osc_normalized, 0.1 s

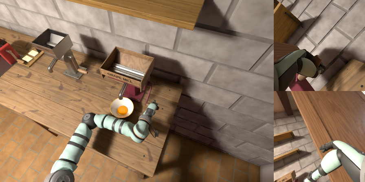R 344 -104 414, 23 97 -5, 89 -19 42, 81, tips 13 -10 103, 18 89 104, 3 90 105. L 665 414 131, 54 51 -67, -49 -46 -74, 0, tips 12 -40 102, 19 -41 105, 4 -38 104. Camera 420 69 908, 20 51 -84, 92 -39 -2

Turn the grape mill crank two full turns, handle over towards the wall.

[0.000, 0.000, 0.000, 0.000, 0.000, 0.000, -1.00, 0.000, 0.000, 0.000, 0.000, 0.000, 0.000, 0.000, 0.000, 0.000, -0.020, -0.025, 0.096, 0.062, -0.081, -0.006, 0.99, 0.000, 0.000, 0.000, 0.000, 0.000, 0.000, 0.000, 0.000, 0.000]
